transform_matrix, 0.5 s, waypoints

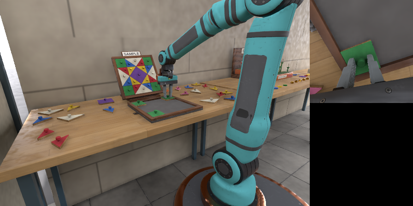R 521 -64 33, 0 0 -100, 32 95 0, 25. Camera -183 603 286, 75 -60 -29, -63 -77 -4
matrix: -0.948 0.318 0.004 0.521 0.318 0.948 0.001 -0.064 -0.004 0.002 -1.000 0.033; gripper: 0.025

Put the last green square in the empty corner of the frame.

matrix: -0.948 0.318 0.005 0.487 0.318 0.948 0.001 -0.110 -0.004 0.003 -1.000 0.085; gripper: 0.036
